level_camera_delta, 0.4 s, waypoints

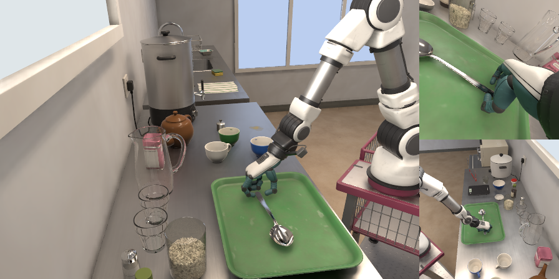R 129 585 855, 2 99 -10, -99 0 -15, 16, tips 18 25 106, 17 69 108, 6 43 74, -10 40 66. Camera 595, -2 41 91, 100 4 0

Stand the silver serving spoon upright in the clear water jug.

R500511499500500500501t499499500i499501499m500500500r500500500
